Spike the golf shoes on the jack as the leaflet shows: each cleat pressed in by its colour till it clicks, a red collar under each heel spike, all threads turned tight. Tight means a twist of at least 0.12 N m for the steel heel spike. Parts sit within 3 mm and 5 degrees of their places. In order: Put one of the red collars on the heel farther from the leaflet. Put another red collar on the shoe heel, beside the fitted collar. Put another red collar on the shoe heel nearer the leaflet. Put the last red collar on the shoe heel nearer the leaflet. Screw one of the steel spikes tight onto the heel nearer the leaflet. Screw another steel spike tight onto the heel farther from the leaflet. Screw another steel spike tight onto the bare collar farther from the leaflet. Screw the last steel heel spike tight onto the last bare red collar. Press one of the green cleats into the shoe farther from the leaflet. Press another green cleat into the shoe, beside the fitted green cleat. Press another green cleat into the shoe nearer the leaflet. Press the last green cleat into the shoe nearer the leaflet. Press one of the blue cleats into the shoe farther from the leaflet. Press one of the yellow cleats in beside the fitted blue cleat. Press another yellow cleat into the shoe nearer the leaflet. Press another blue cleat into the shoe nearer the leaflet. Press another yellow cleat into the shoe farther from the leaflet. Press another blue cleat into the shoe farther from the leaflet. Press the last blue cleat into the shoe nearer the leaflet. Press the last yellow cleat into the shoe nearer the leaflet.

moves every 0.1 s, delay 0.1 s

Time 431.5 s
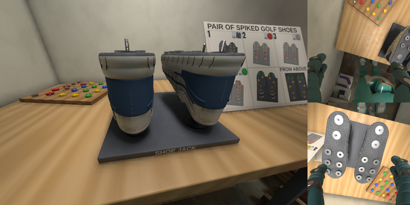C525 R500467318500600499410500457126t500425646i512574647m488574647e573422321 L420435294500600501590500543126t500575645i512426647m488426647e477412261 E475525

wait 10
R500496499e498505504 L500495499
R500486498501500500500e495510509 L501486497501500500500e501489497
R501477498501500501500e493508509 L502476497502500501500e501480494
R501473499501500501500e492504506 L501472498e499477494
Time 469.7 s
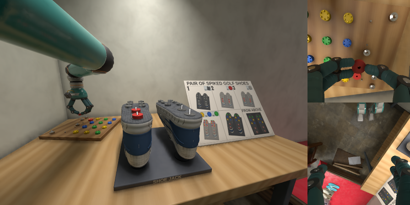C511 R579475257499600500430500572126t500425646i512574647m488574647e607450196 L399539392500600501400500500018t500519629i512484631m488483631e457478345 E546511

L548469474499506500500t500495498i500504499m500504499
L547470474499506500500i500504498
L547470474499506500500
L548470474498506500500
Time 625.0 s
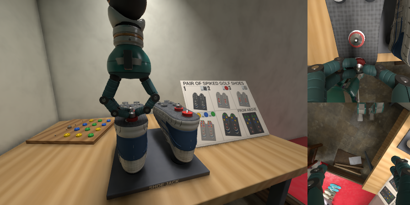C511 R580475257499600500430500572126t500425646i512574647m488574647e607450196 L486517312500600500600500504010t500515629i512489631m488488631e518427252 E546511

L500500500500558500500
L500500500500554500500
L499500501500534500500
L499500501500512500500
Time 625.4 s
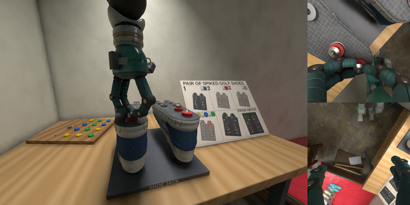C511 R579475257499600500430500572126t500425646i512574647m488574647e607450196 L486517312500600500572500431010t500515629i512489631m488488631e517425253 E546511

hold
hold
Lt500496498i500503498m500505497
L500500500500498500500t500499499i500501499m500502499
L500499500500493500500t500501500i500499500m500499500
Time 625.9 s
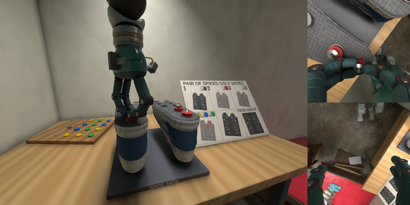C511 R579475257499600500430500572126t500425646i512574647m488574647e607450196 L486517312500600500570500428010t500516629i512489631m488488631e517425253 E546511

L500497500500485500500t500502500i500498500m500498500
L500496501500468500500t500503500i500496500m500496500
L500497500500451500500t500503500i500496500m500496500
L500499500500444500500t500501500i500495500m500496500
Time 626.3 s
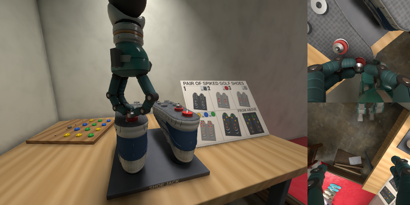C511 R579475257499600500430500572126t500425646i512574647m488574647e607450196 L486516313500600500590500457015t500519630i512487631m488486631e517426252 E546511

L500500500500443500500
L500500500500442500500e505512499
L500500500500442500500
L500500499500443500500e504510499
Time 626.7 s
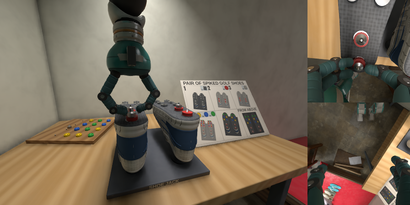C511 R580475257499600500430500572126t500425646i512574647m488574647e607449196 L486515312500600500591500542019t500519630i512483631m488483631e520432251 E546511

L500499500500443500500
L500500500500442500500
L500502500500442500500e504510500
L500500500501442500500
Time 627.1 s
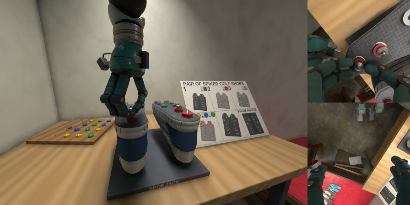C511 R580476257499600500430500572126t500425646i512574647m488574647e607450196 L486516312500600500527500596019t500519630i512482631m488482631e522438250 E546511

L500499500500442500500
L500500500500443500500e502505500
L500501500500443500500e501502500
L500500500500442500500e501501499
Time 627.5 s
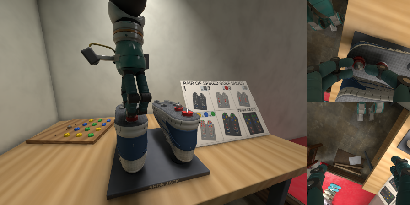C511 R579475257499600500430500572126t500425646i512574647m488574647e607450196 L486515312500600500435500576019t500519630i512482631m488482631e524441250 E546511

L500500500500442500500e500499500
L500500500500442500500e500500501
L500500500500442500500e500500501
L500500500500443500500e500499500
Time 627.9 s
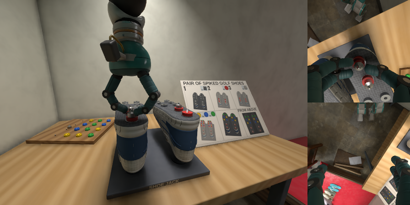C511 R580475257499600500430500572126t500425646i512574647m488574647e607450196 L486515312500600500400500509019t500519630i512482631m488482631e524441250 E546511

L500500500500443500500e500499500
L500500500500442500500e501501499
L500500500500442500500e500499500
L500502500500442500500e501502500
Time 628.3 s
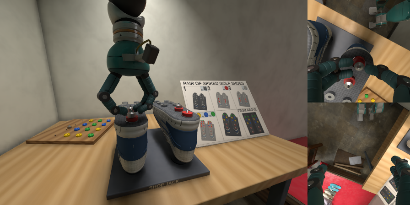C511 R580475257499600500430500572126t500425646i512574647m488574647e607450196 L486516312500600500437500423019t500519630i512482631m488482631e524441250 E546511

L500502500500442500500e501501500
L500503500500443500500e500501502
L500504500500447500500e501501500
L499502500500466501500
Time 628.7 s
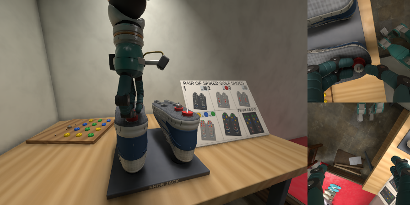C511 R579475257499600500430500572126t500425646i512574647m488574647e607450196 L486516312500600500507500400019t500519630i512482631m488483630e524442250 E546511

L499502500
hold
hold
Lt500494500i500505500m500504500
Lt500493500m500505500
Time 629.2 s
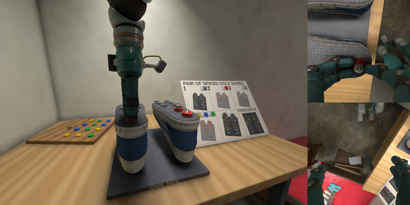C511 R579475257499600500430500572126t500425646i512574647m488574647e607450196 L486517312500600500526500404019t500519630i512482631m488483630e524442250 E546511

Lt500497500i500505500m500505500
L500500501501502500500t500500499i500505500m500505500
L500500501501504500500t500501499i500505500m500505500
L500500501500507500500i500506500m500499500
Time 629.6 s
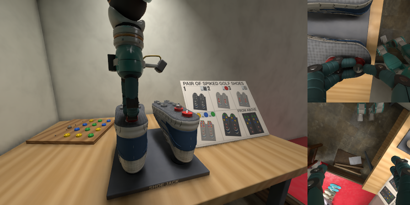C511 R579475257499600500430500572126t500425646i512574647m488574647e607450196 L486517312500600500524500403012t500517630i512488631m488488631e524442250 E546511

L500500500499515500500t500496497i500502498m500502498e498493503
L500501500499525500500t500488493i500507494m500507495
L500500500500538500500t500486492i500509493m500510494
L500500500500549499500m500509495e498492500
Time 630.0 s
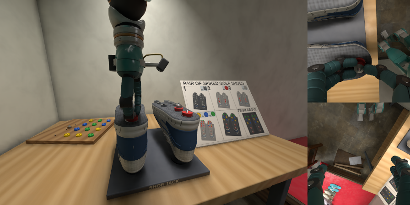C511 R579475257499600500430500572126t500425646i512574647m488574647e607450196 L486517312500600500495500400010t500516629i512489631m488489630e524440250 E546511

L500500500500553500500t500487493i500511493m500510495
L500500500500554500500t500486492i500513492m500512494e496489502
L500500500499554500500t500484491i500514491m500513493
L500500501499554500500t500483490i500515490m500514492
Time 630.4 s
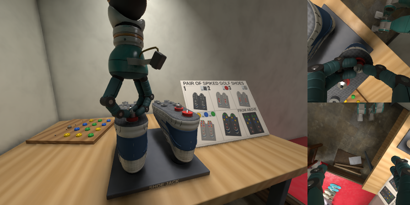C511 R580475257499600500430500572126t500425646i512574647m488574647e607450196 L486517312500600500425500434010t500515629i512489631m488489630e522436251 E546511

L500500501500554500500e496491503
L500500501500554500500
L500500501500554500500e495487502
L500500501500554500500
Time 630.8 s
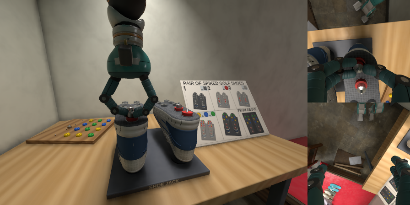C511 R579475257499600500430500572126t500425646i512574647m488574647e607450196 L486517312500600500400500499009t500515629i512488631m488489630e521433251 E546511

L500500501500553500500e495488502
L500500501500553501500
L500500501500554501500
L500500500500554501500e499500500
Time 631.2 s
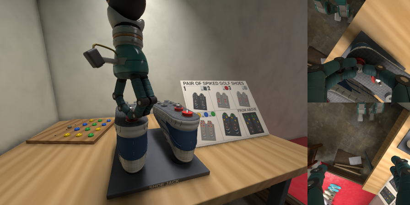C511 R580475257499600500430500572126t500425646i512574647m488574647e607450196 L486517312500600500430500572009t500515629i512488632m488488630e519428252 E546511

L500500500500554500500
L500500500500554500500t500484490i500516488e499499501
L499500500500554501500e501503499
L499500500500555501500
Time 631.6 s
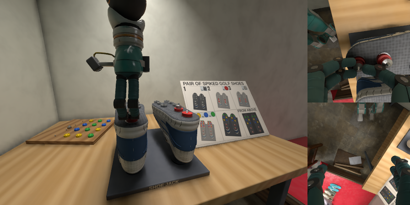C511 R580475257499600500430500572126t500425646i512574647m488574647e607450196 L486517312500600500514500599009t500514629i512486632m488491630e518427252 E546511

L497500500500555500500t500483490i500522486m500509495e499499502
L497501500500550499500i500523485m500503500e503506501
L497501501500532500500
Lm500500501
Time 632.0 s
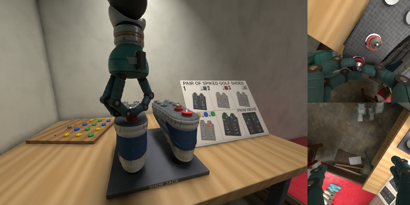C511 R580475257499600500430500572126t500425646i512574647m488574647e607450196 L486517312500600500574500567004t500514629i512485632m488499626e518428252 E546511

hold
Li500524483m500499501
Lt500487492i500519488
Lt500496498i500507497
Lt500501500i500499500m500499500
Lt500502500i500498500m500497500
Lt500504500i500496500m500496500
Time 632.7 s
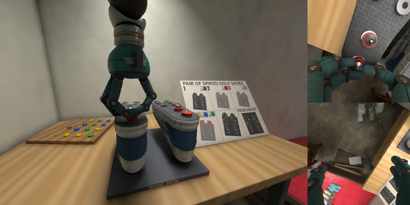C511 R580475257499600500430499572126t500425646i512574647m488574647e607450196 L486517312500600500581500559005t500514629i512485633m488500626e518428252 E546511

Lt500504500i500495500m500494501
Lt500508500i500492499m500483503
Lt500504500i500492499m500479505
L496500501m500475506
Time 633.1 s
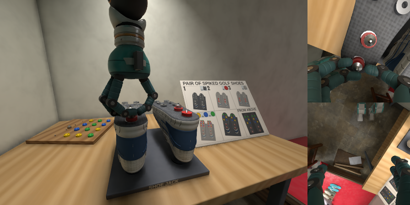C511 R580475257499600500430499572126t500425646i512574647m488574647e607450196 L487517312500600500581500559016t500520629i512479631m488495625e518428252 E546511

Li500501499m500477506
Li500504500m500491503
L500497500m500503501
L501493499500500500500m500507500
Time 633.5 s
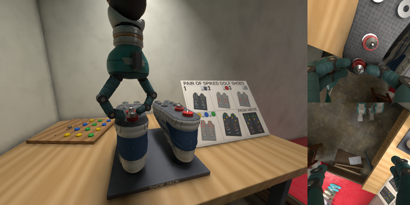C511 R579475257499600500430500572126t500425646i512574647m488574647e607450196 L486517312500600500580500559028t500521629i512479631m488473631e519428252 E546511

L500486500500501500500m500506499
L497481502
L489479508500502500500m500502500e498495506
L479481515500502500500m500501500e500496521
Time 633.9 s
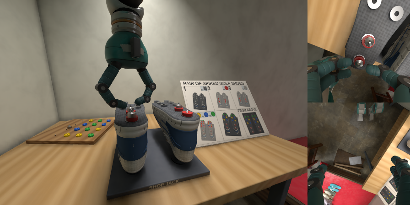C511 R579475257499600500430500572126t500425646i512574647m488574647e607450196 L484509314500600500582500558024t500521629i512480631m488480630e517426252 E546511

L465488526500502500500e501496545
L453495534500503500500e500501566
L448499538e491498573
L447502538500502501500e478492572
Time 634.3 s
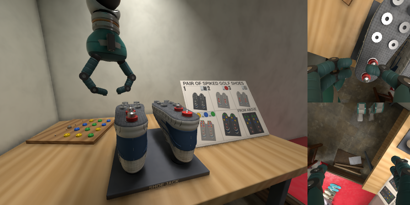C511 R579475257499600500430500572126t500425646i512574647m488574647e607450196 L468506325501600500583499555024t500521629i512480631m488480631e517424269 E546511

L448509536500503501500
L449516536501503500500
L451523535501502500500
L453528534501502501500
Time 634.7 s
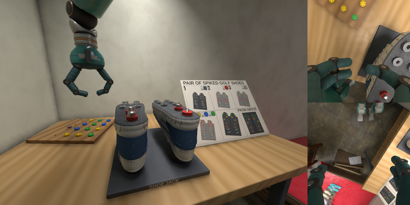C511 R579474257499600500430500572126t500425646i512574647m488574647e607450196 L443512343501600499585499552024t500521629i512480631m488480631e500422307 E546511

L454531534501503501500
L454531534501503500500
L454531534501502500500
L455532534501502500500
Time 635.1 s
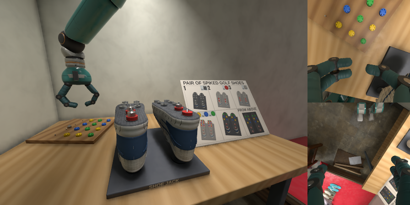C511 R580475257499600500430500572126t500425646i512574647m488574647e607450196 L424523355500600499587500549024t500521629i512480631m488480631e487429324 E546511

L455532534501503500500
L455532534501503500500
L456532533501502500500
L457531533501502500500
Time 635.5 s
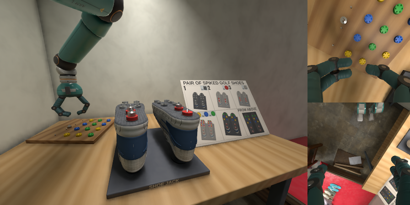C511 R580475257499600500430500572126t500425646i512574647m488574647e607450196 L401539371500600499589500545024t500521629i512480631m488480631e461446341 E546511

L463527529501502500500
L471522524501502500500
L480516517501502500500
L487510511
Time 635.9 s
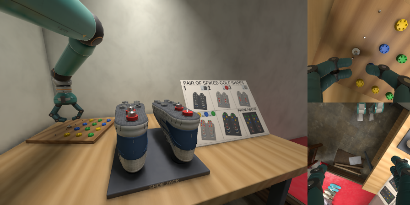C511 R580475257499600500430500572126t500425646i512574647m488574647e607450196 L387548381500600499590500543024t500521629i512480631m488480631e445459345 E546511

L494505506502501500500
L499502503
hold
L500500500500500500500
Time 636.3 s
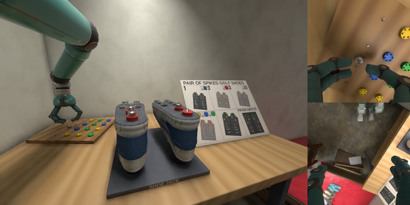C511 R580475257499600500430500572126t500425646i512574647m488574647e607450196 L385549383500600500591500542024t500521629i512480631m488480631e442460345 E546511

L500500500
L500502500
L501509500e502510501
L501516500e503519502
L500517500e502519501
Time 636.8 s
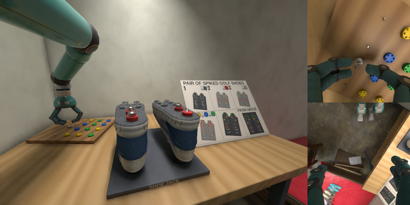C511 R579475257499600500430500572126t500425646i512574647m488574647e607450196 L386552383500600500591500542024t500521629i512480631m488480631e443462345 E546511

L500514499e502515501
L500509499e502511501
L501506500e502510501
hold
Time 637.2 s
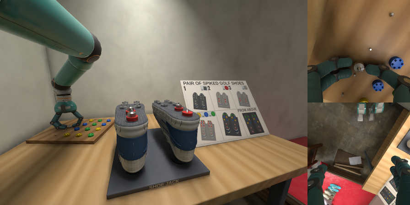C511 R580475257499600500430500572126t500425646i512574647m488574647e607450196 L386557383500600500591500542024t500521629i512480631m488480631e444470345 E546511

L500501500
hold
hold
Lt500496500i500504500m500504500
Lt500495500i500505500m500505500
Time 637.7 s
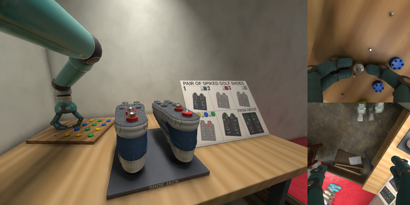C511 R580475257499600500430500572126t500425646i512574647m488574647e607450196 L386558383500600500591500542023t500521629i512481630m488481630e444470345 E546511

hold
Lt500497500i500505500m500505500
Lt500497500i500505500m500505500
Lt500497500m500505500
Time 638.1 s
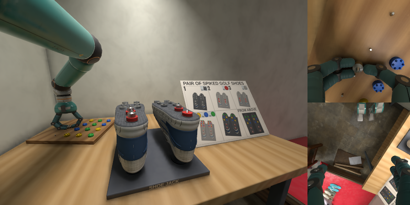C511 R580475257499600500430500572126t500425646i512574647m488574647e607450196 L386558383500600500591500542014t500516629i512485630m488485630e444470345 E546511

Lt500501500i500501500m500500501
Lt500499499i500501499m500500499
Lt500497497i500503498m500502498
Lt500497498
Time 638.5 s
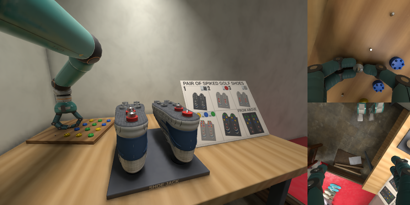C511 R579475257499600500430500572126t500425646i512574647m488574647e607450196 L385558383500600500591500542012t500516630i512487631m488488631e444470345 E546511

L500500501t500496499i500504499m500503499
L500496501
L500491500500498500500t500497499e505501500
L502485499500490500500i500504498e510501500
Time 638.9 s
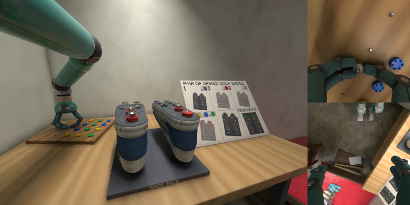C511 R579475257499600500430500572126t500425646i512574647m488574647e607450196 L386557383500600500591500542010t500515629i512487631m488488630e445470345 E546511

L506481497500480500500
L515477493500470500500t500499499i500503498m500502499
L525475489499464500500
L537471484499462500500t500498499
